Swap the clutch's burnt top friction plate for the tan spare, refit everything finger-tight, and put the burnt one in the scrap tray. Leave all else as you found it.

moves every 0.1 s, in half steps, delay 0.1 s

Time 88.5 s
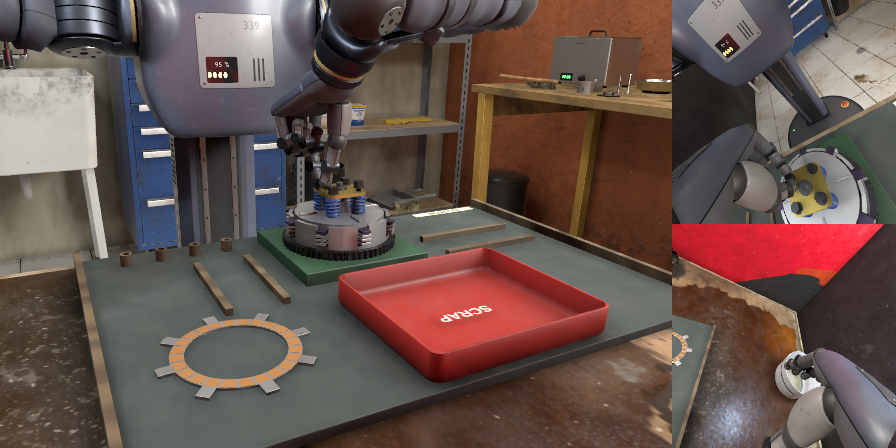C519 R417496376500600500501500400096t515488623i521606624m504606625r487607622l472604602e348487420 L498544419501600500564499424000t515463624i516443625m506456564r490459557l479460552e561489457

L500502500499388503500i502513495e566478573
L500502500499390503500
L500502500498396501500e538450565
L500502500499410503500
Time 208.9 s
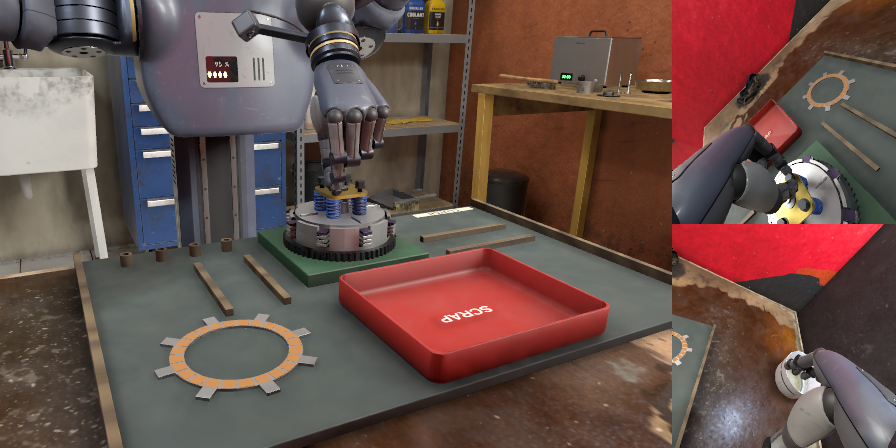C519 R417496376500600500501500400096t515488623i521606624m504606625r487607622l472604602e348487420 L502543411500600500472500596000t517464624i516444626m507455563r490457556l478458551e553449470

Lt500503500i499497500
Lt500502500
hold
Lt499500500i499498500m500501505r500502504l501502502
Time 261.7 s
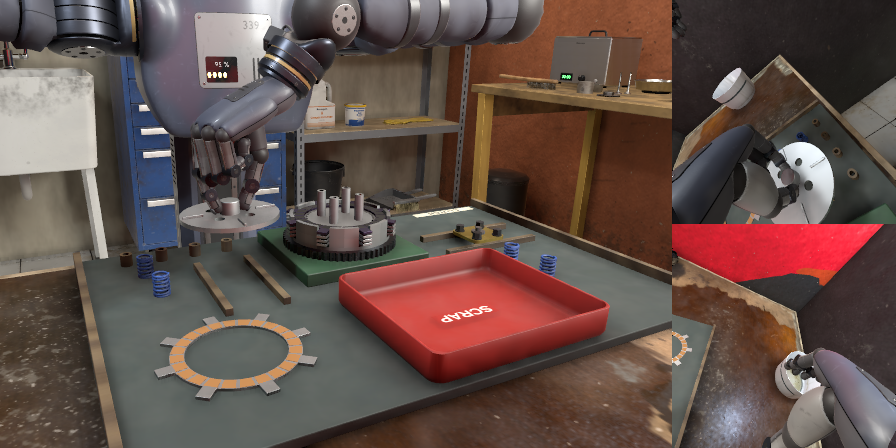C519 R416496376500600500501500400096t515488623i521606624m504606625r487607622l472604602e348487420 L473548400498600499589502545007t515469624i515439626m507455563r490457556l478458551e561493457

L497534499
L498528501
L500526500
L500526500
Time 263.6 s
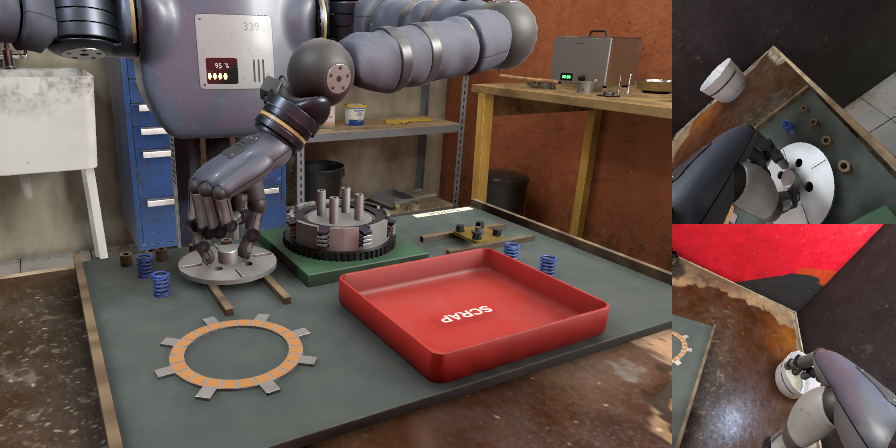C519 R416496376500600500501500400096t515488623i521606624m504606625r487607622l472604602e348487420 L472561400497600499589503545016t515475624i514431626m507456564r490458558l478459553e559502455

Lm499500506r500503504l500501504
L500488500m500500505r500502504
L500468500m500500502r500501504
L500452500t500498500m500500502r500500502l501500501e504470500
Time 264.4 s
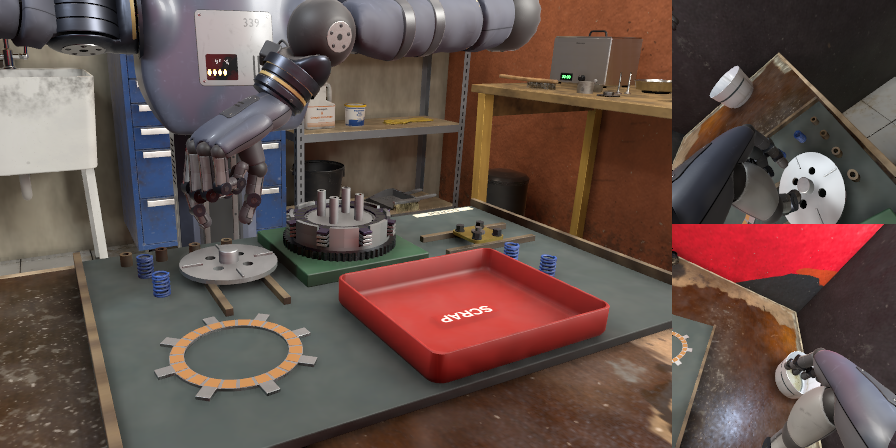C519 R417496376500600500501500400096t515488623i521606624m504606625r487607622l472604602e348486420 L472550400497600499589503545017t515476624i515431625m507457574r490460566l479461559e560495456

hold
hold
Lt500501500i500499500
Lt500508502i500490502
Lt500522502i500477502
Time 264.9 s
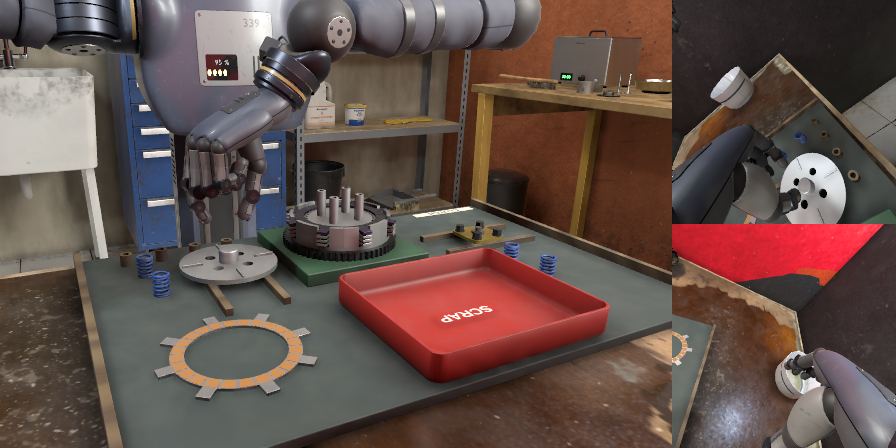C519 R417496376500600500501500400096t515488623i521606624m504606625r487607622l472604602e348486420 L472549400497600499589503545017t515475624i515431625m506457574r490460566l479461559e560495456

Lt500531500i500469499
Lt500529497i500474496
Li501485496
hold
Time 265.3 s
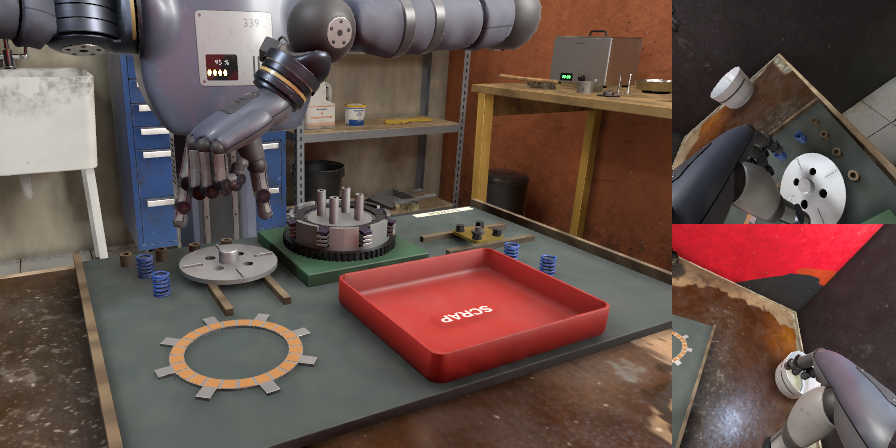C519 R417496376500600500501500400096t515488623i521606624m504606625r487607622l472604602e348486420 L472549400497600499589503545061t515504625i515400626m506456574r490460566l479461559e560495456

hold
hold
L514482508t500492501i499508500
L532468516t500489501i499512500
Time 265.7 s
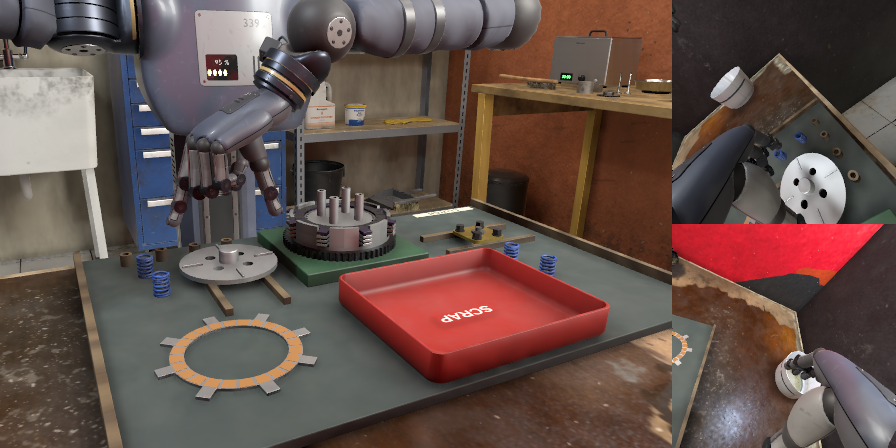C519 R417496376500600500501500400096t515488623i521606624m504606625r487607622l472604602e348486420 L472549400497600499589503545070t515512623i515398625m506456574r490460566l479461559e560495456

L555480526501498497500t500486501
L574502536501496497500t500489497i500511490
L574510536t500489491i501513483e553502555
L561510532502498499500t501487483i502511484e542498548
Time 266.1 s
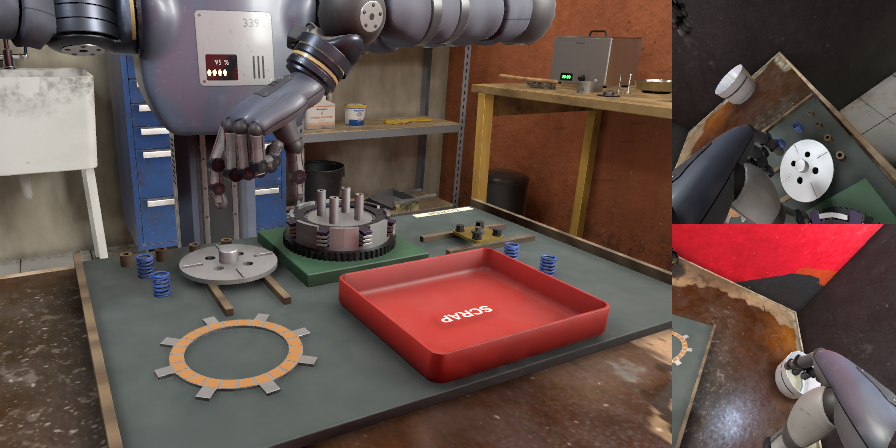C519 R416496376500600500501500400096t515488623i521606624m504606625r487607622l472604602e348486420 L481546404498600499589502546051t515499624i515410625m506456574r490460566l479461559e569494464

L535506519t501490485i502509490e524498529
Lt501489490i501503497e508498510
Lt500496496i500505499
Lt500497499i500503500
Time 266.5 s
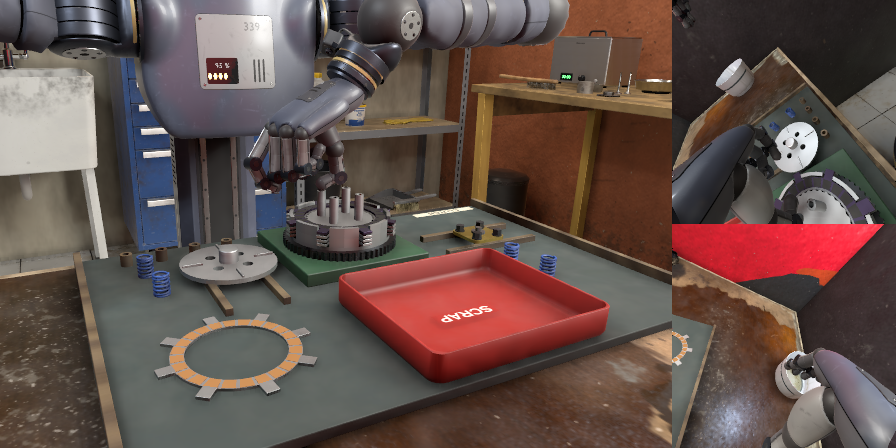C519 R417496376500600500501500400096t515488623i521606624m504606625r487607622l472604602e348487420 L492547410499600500588501547028t516484608i517425607m506456574r490460566l479461559e575494471

L500500500i500501500
Lt500498500i500501500
Li500503500m500500499
Lt500495499i501506499m500500497r500500498l500500498
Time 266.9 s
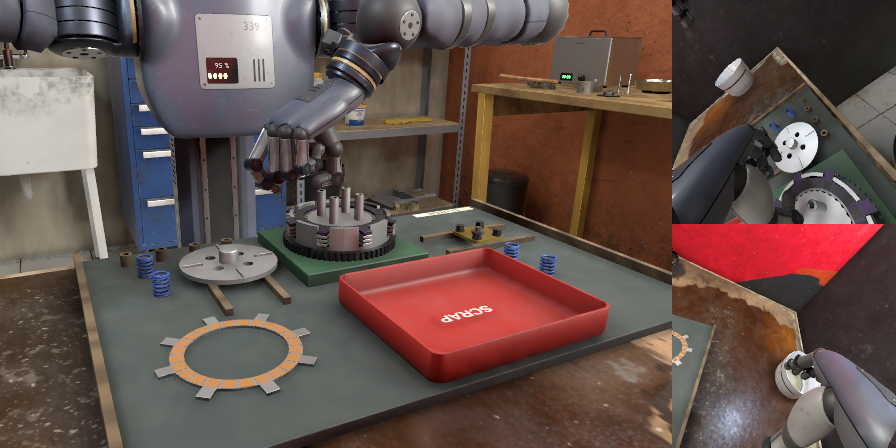C519 R417496376500600500501500400096t515488623i521606624m504606625r487607622l472604602e348487420 L491547410499600500588501547023t516480607i517428607m506456574r490460566l479461559e575494470

Lt500499500i500501500m499500500r500500501l500501500
Li499498500m500500501r500500501l500500501
Li499496501r500500501l500500501
hold
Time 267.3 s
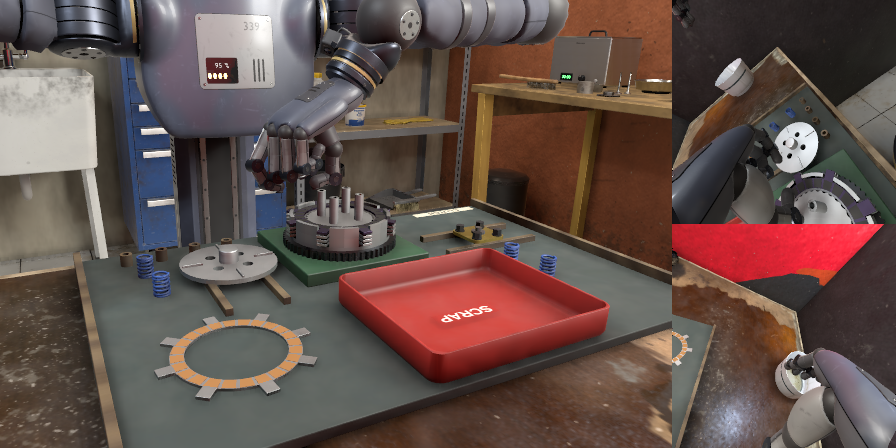C519 R417496376500600500501500400096t515488623i521606624m504606625r487607622l472604602e348487420 L491547410499600500588501547020t516478606i517429607m506456574r490460566l479461560e575494470

L500502500
L500520500
L500540500
L500546500
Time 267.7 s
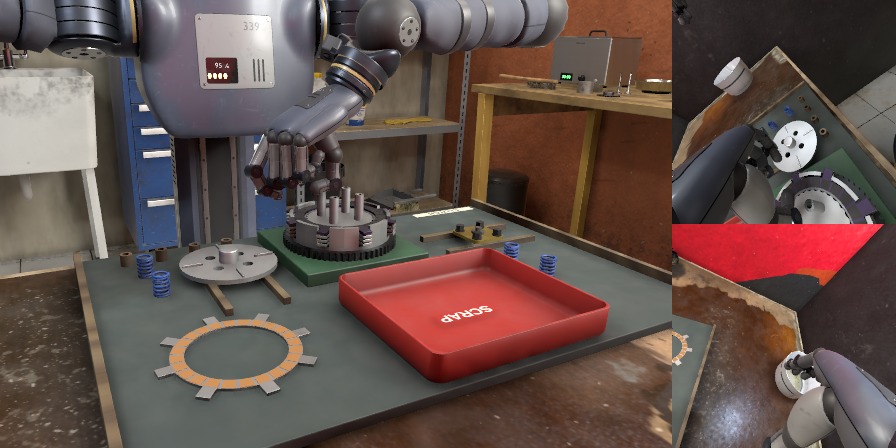C519 R416496376500600500501500400096t515488623i521606624m504606625r487607622l472604602e348487420 L491550410499600500588501547021t516478606i517428608m506456574r490460566l478461560e575494470

L500542500
L501526502
L501510502
hold
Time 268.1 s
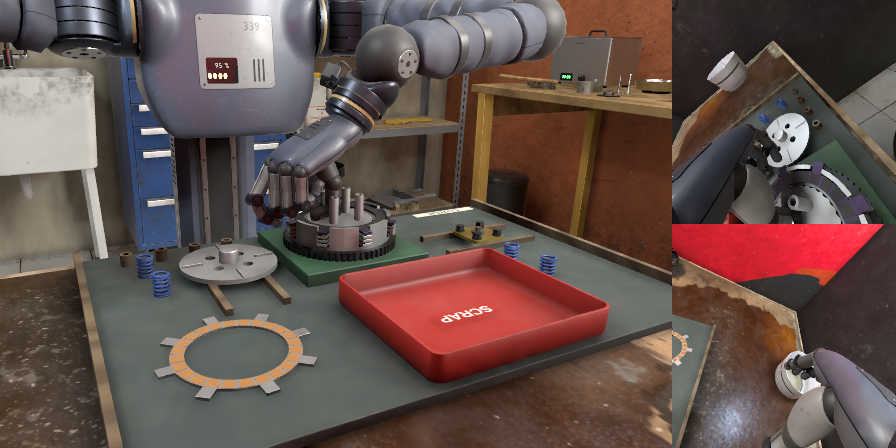C519 R417496376500600500501500400096t515488623i521606624m504606625r487607622l472604602e348487420 L491557410499600500588501547021t516478606i517428608m506456574r490460566l478461560e574499470

Lt501496500i501504500
Lt501495500i501505500
Li501505500
Li500505500
Li500505500
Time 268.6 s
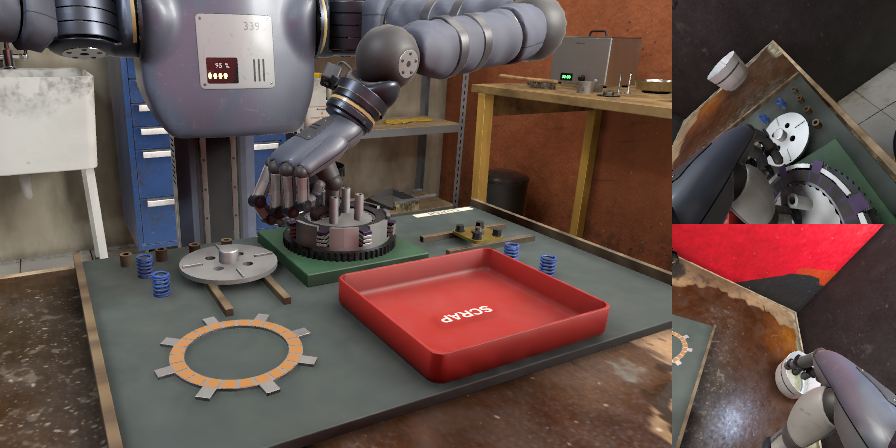C519 R417496376500600500501500400096t515488623i521606624m504606625r487607622l472604602e348487420 L492557410499600500588501547017t516476606i517432608m506456574r490460566l478461560e575499470

Li501505500
Lt501496500i501505500
Li500500499
Lt501495500i500499499
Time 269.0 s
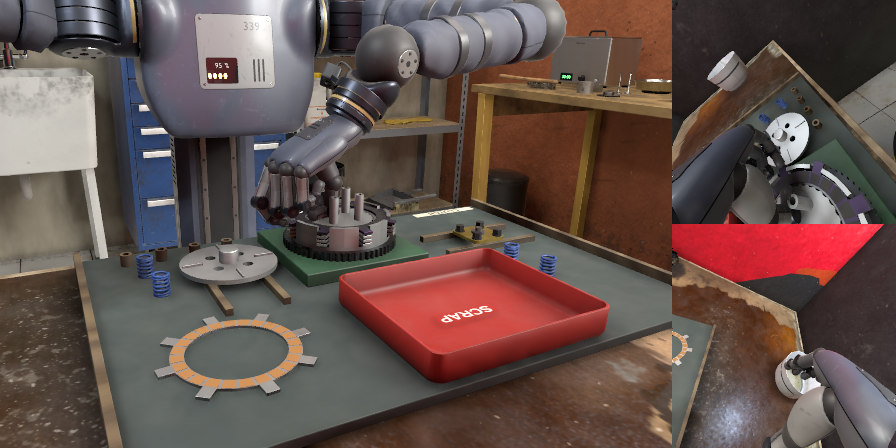C519 R417496376500600500501500400096t515488623i521606624m504606625r487607622l472604602e348487420 L492557410499600500588501547013t517474606i518437608m506456574r490460566l478461560e575499470

Lt500497501
Lt500499500i500504500m500500499
Lt500497499i500506499m500500497r500500497l501500497
hold
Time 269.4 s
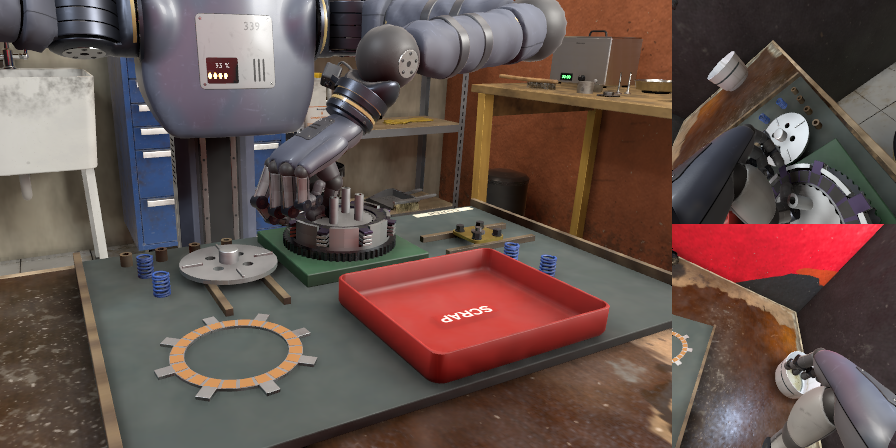C519 R417496376500600500501500400096t515488623i521606624m504606625r487607622l472604602e348487420 L492557410499600500588501547011t517472606i518436607m506456574r490460566l478461560e575499470

Li501505498m500500497r500500497
Lm500500497r500500497l501500497
Lm500500497r500500497
Lm500500497
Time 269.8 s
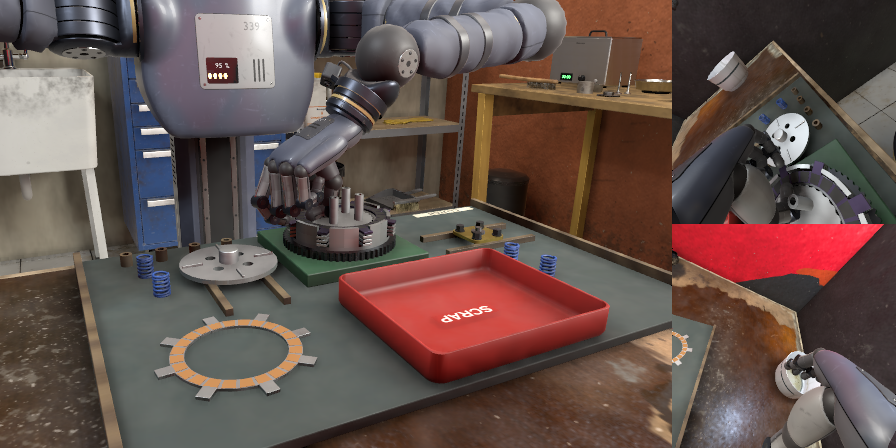C519 R417496376500600500501500400096t515488623i521606624m504606625r487607622l472604602e348487420 L492557410499600500588501547011t517472607i518436608m506456570r490460562l479461556e575499470

L500502500m500500497r500499497l500499498
L500498500500502500500
L500492500500506500500m500500497
L500492500
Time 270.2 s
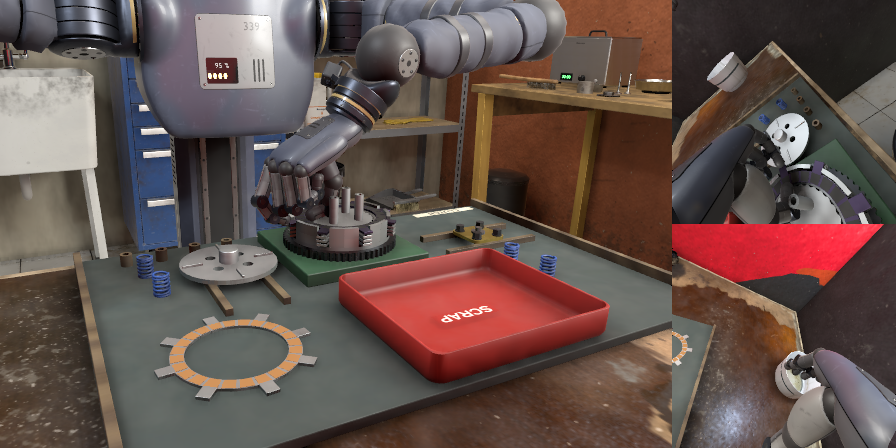C519 R417496376500600500501500400096t515488623i521606624m504606625r487607622l472604602e348487420 L492557410499600500589501546010t517472607i518436608m506456566r490459559l479460553e575499470

Lm500499498r500499499l500499499
Lt500498498
L500498500t500499498i501504498m500500501
Lm500500502r499500501l500500501
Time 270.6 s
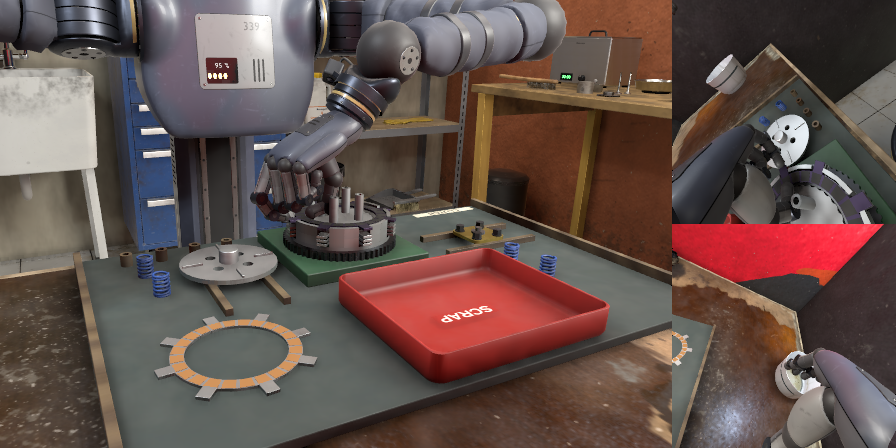C519 R417496376500600500501500400096t515488623i521606624m504606625r487607622l472604602e348487420 L492556410499600500589501545011t518472607i518437608m506455564r490459558l479459552e574499470

L500500500504500499500m500501503l500501502
L499502498507498497500t499499499r500500502
L499498498
L500494500
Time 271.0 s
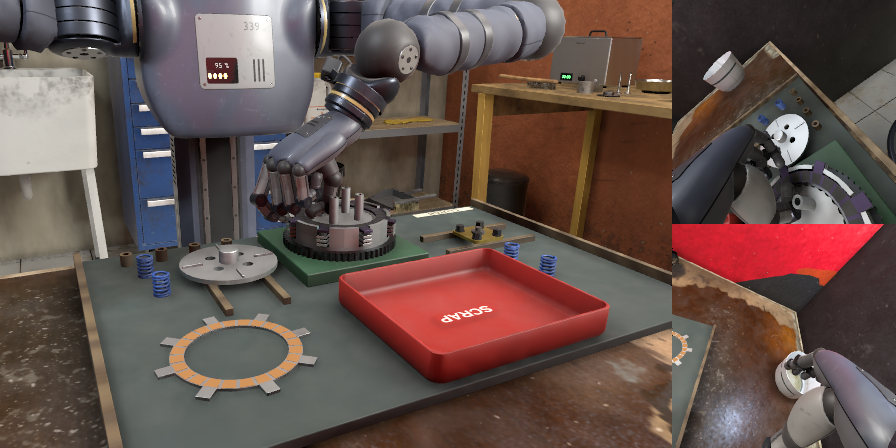C519 R417496376500600500501500400096t515488623i521606624m504606625r487607622l472604602e348487420 L492556410500600503589499546011t518472607i518437608m506456567r490459560l478460554e574499469

L498490501
L500488500
L500482500
L500476500
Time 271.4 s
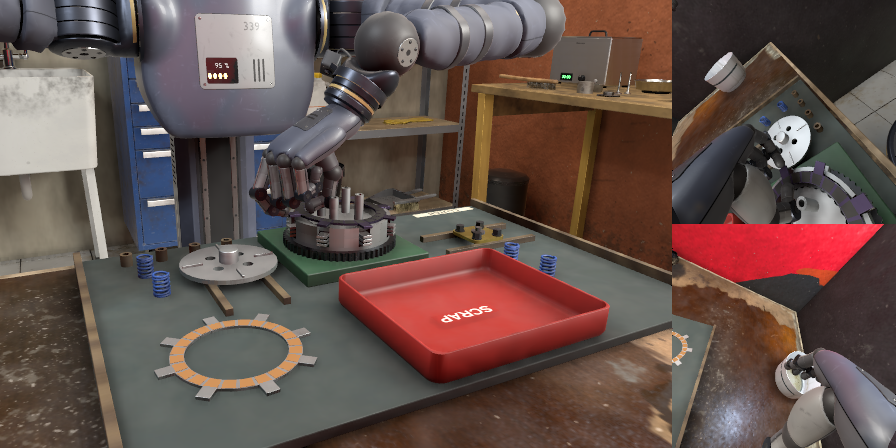C519 R417496376500600500501500400096t515488623i521606624m504606625r487607622l472604602e348487420 L491554410500600503589499546011t518472607i518437608m506456567r490459560l478460554e574498469

L500472500
L500470500
L500468500
L504466499e501480502
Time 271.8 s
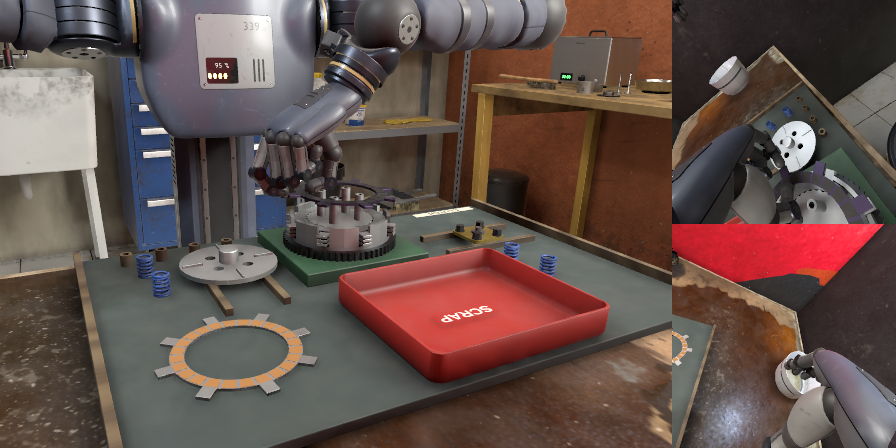C519 R417496376500600500501500400096t515488623i521606624m504606625r487607622l472604602e348487420 L491548410500600503589499546011t518472607i518437608m506456567r490459560l478460554e574495469

L509462490500496500500e501474504
L515462484500492500500
L527474470500488500500
L541486455500484500500
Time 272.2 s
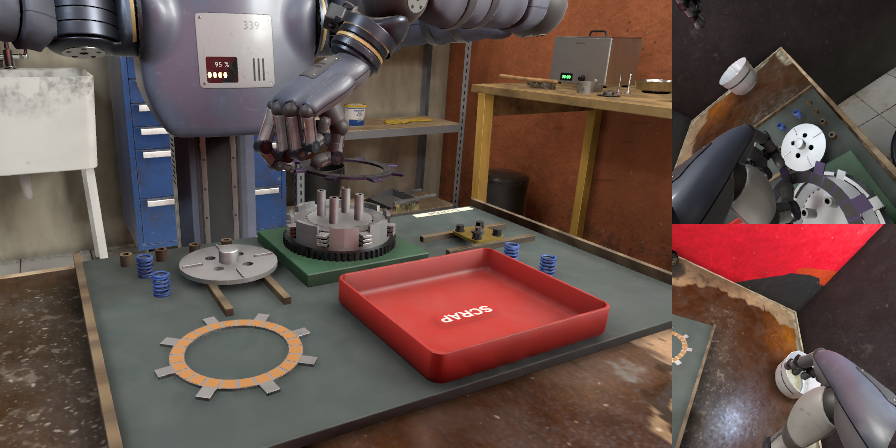C519 R416496376500600500501500400096t515488623i521606624m504606625r487607622l472604602e348487420 L494540407500600503587499549011t518472607i518437608m506456567r490459560l478460554e574491470

L548504445500480500500
L551518442500478500500
L554524441500476500500t499498499e495506493
L554524439500476500500
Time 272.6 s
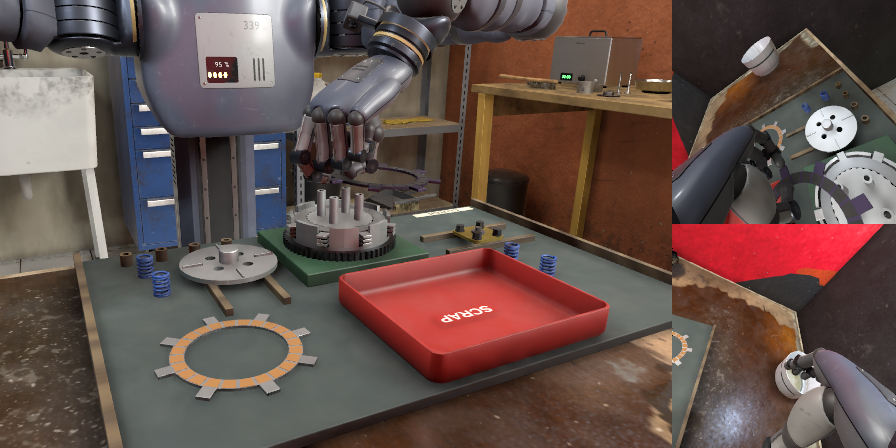C519 R417496376500600500501500400096t515488623i521606624m504606625r487607622l472604602e348487420 L505542395499600503578499562011t518472607i518437608m506456567r490459560l478460554e574492469

L553522437500476500500t499497498
L554524439499476498500i500504499r500500499
L554524441497476499500m500499499l501499499
L554522441498478501500t499497498i500505498m500499498r500499498e484510480
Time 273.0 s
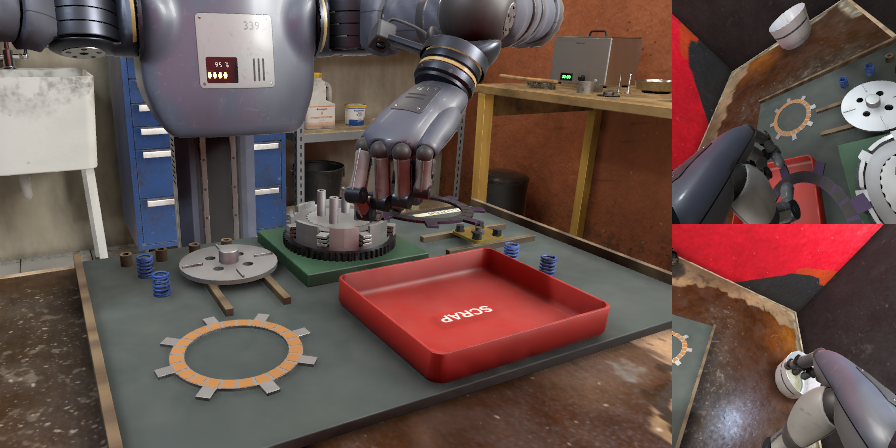C519 R417496376500600500501500400096t515488623i521606624m504606625r487607622l472604602e348487420 L515546382499600503567498574010t517472607i518437608m506456567r490459560l478460554e572495467

L553520441500478500500e482510481
L548520445499478498500l500500499e477508479
L539522455499482498500m500500499
L531522465499488498500
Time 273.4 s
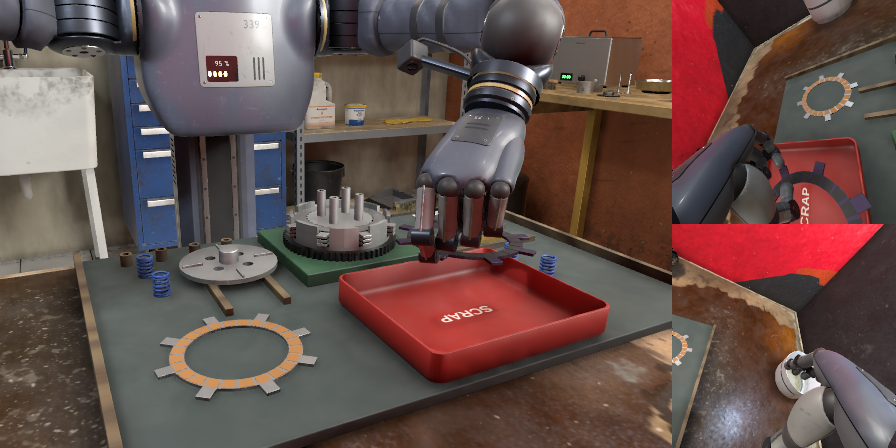C519 R417496376500600500501500400096t515488623i521606624m504606625r487607622l472604602e348486420 L528552368498600503552498585011t517472607i518436608m506455565r490458558l479459553e568497462

L519524478498492501500
L509524490498496501500
L503514497
hold
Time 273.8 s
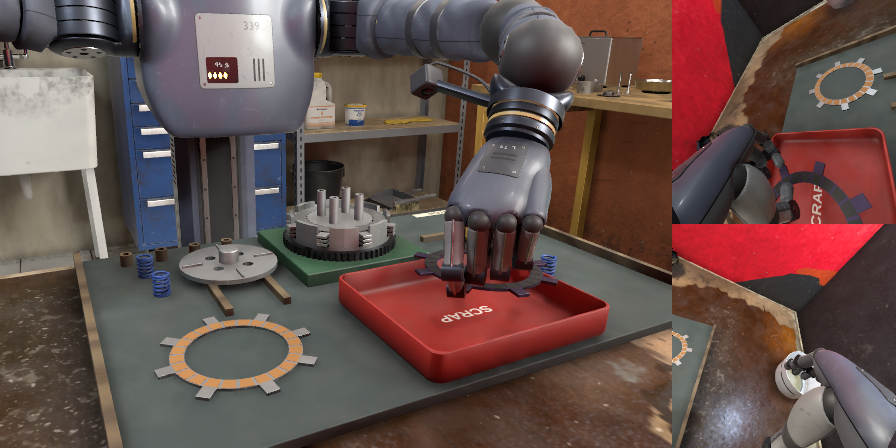C519 R417496376500600500501500400096t515488623i521606624m504606625r487607622l472604602e348487420 L531557364498600503548499588011t517472607i518436608m506456565r490458558l479459553e565501460

hold
hold
L500508500503500497500
L500520500507500495500
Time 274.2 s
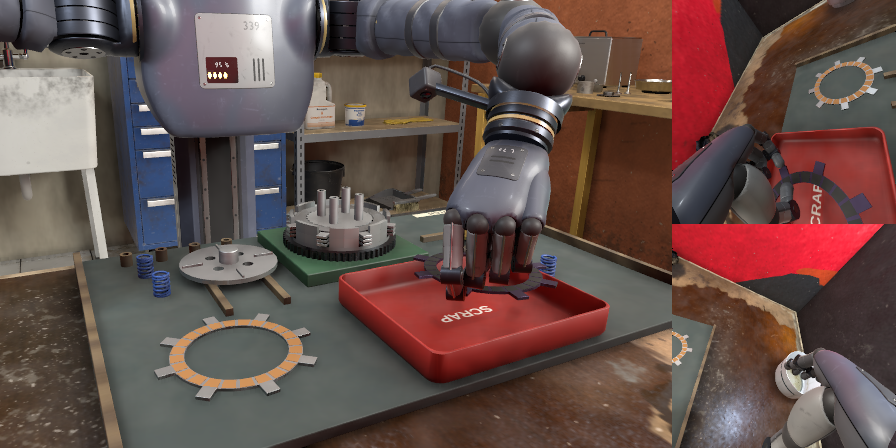C519 R417496376500600500501500400096t515488623i521606624m504606625r487607622l472604602e348487420 L531557364498600503548499588011t517472607i518436608m506456565r490458558l479459553e565501460

L499530498
L500534500
L500534500
L500532500
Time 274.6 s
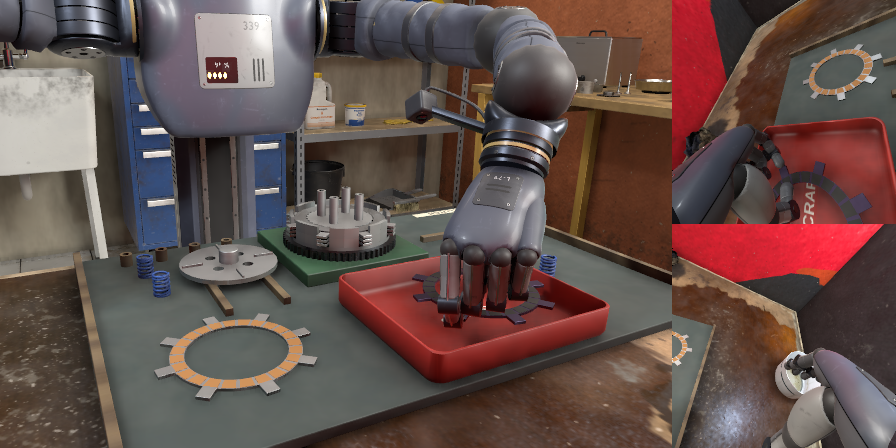C519 R416496376500600500501500400096t515488623i521606624m504606625r487607622l472604602e348487420 L531563364500600505548495588011t517472607i518436608m506456565r490458558l479459553e563504458

L500518500
hold
hold
hold
hold
